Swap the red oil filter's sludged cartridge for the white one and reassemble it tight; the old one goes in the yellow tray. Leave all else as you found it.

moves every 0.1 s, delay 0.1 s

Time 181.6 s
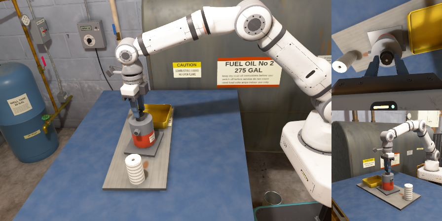C534 R462631445501600501537499593036e553554437

R500500500500555500500
R500500500500555500500
R500500500500555500500
R501500500500555500500
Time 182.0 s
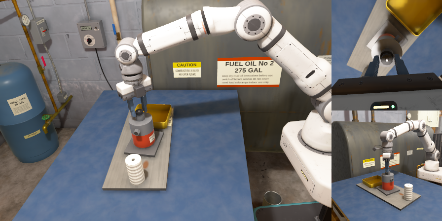C534 R462631445501600501588499547036e553554437

R501500500500555500500
R500499500500555500500
R500499500500556500500
R500500500500556500500
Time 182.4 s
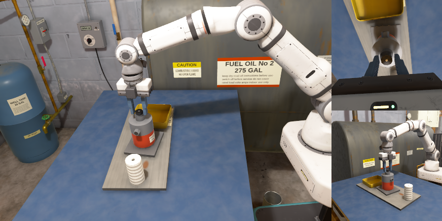C534 R462631445500600501594500467036e553554437

R500500500500555500500
R500500500500555500500
R500500500500555500500
R501500500500555500500
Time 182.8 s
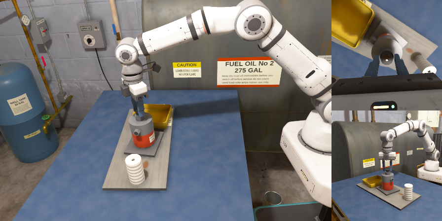C534 R462631445500600501540500408036e553554437

R501500500500556500500
R500499500500556500500
R500499500500555500500
R500500500500555500500
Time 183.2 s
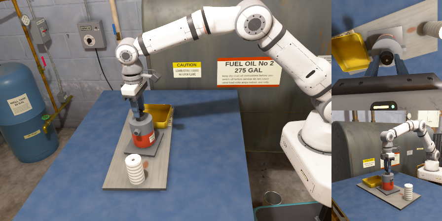C534 R462631445500600501459501409036e553554437

R500500500500555500500
R500500500500555500500
R501500500500556500500
R501499500500556500500
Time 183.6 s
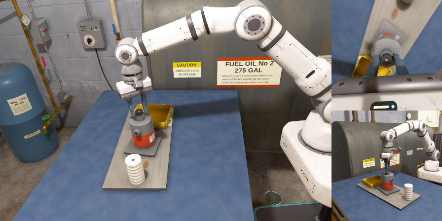C534 R462631445501600501406501467036e553554437

R500499500500555501500
R500500500500555501500
R500500500500555500500
R500500500500555500500
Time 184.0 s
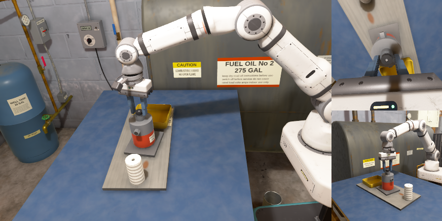C534 R462631445500600501412500547036e553554437

R500500500500556500500
R501499500500552500500
R500499500500532500500
R500500500500512500500
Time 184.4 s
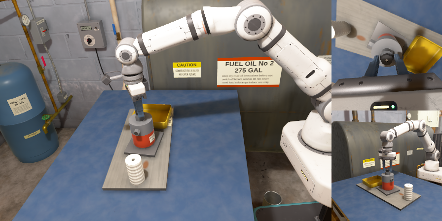C534 R462631445501600501479499598036e553554437

hold
R500500500500500500464
hold
hold
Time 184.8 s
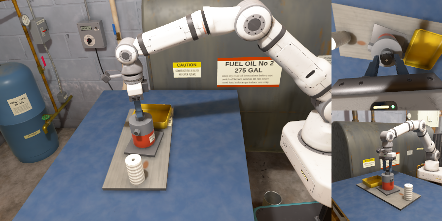C534 R462631445501600501484499599036e553554437

hold
hold
hold
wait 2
R501499500500477500500
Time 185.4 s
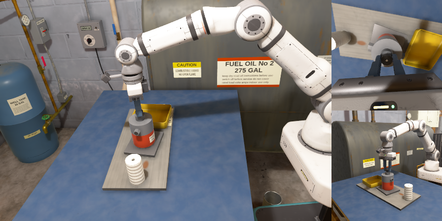C534 R462631445501600501484499599026e553554437

R501499500500454500500
R501499500500445500500
R501499500500445500500
R501499501500445500500
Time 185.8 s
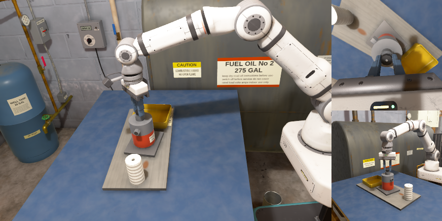C534 R462631445501600501435500576026e553554437

R500499501500445500500
R500499501500444500500
R500499501500444500500
R500499501500445500500
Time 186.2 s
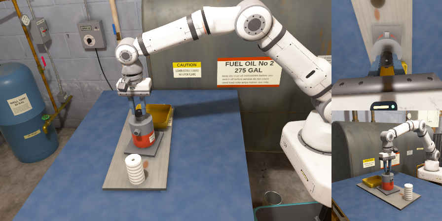C534 R462631444500600501400500504026e553554437

R500499501500445500500
R500499501500445500500
R500499501500445500500
R500499501500444500500
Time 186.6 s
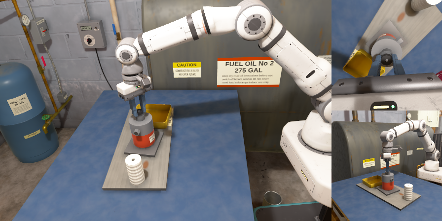C534 R462631445500600501429501430026e553554437

R500499501500444500500
R500499500500445500500
R500499500500445500500
R500499500500445500500
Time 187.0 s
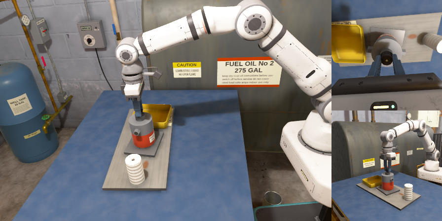C534 R462631445500600501503501400026e553554437

R500499500500445500500
R500499500500444500500
R500499500500444500500
R500499500500445500500
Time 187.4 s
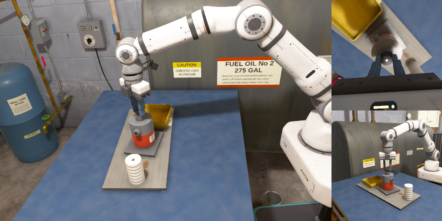C534 R462631445500600501576500435026e553554437

R500499500500445500500
R500499500500444500500
R500499500500444500500
R500499500500445500500
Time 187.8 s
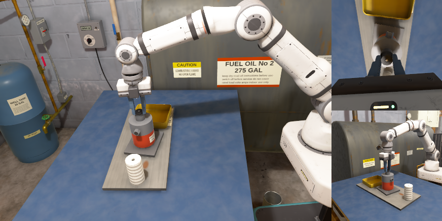C534 R462631445500600500599500511026e553554437

R500499500500445500500
R500499500500445500500
R500499500500448500510
R501499500500467500500
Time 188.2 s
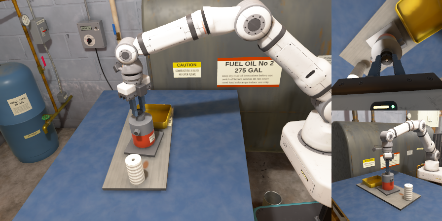C534 R462631445501600501551499586026e553554437

hold
hold
R500500500500500500500
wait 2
R500500500500523500500
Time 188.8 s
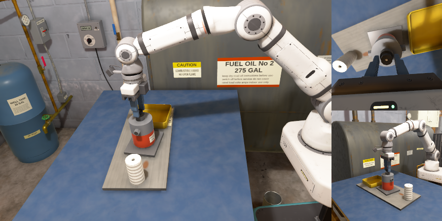C534 R462630445500600501533499594036e553554437

R500500500500545500500
R500500500500553500500
R500500500500554500500
R501500500500554500500
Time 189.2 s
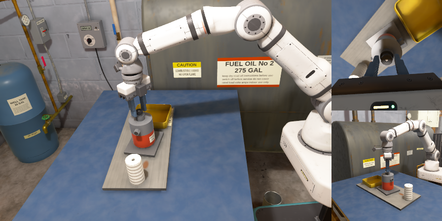C534 R462630445500600501576499565036e553554437

R501500500500554500500
R500499500500554500500
R500499500500555500500
R500500500500555500500
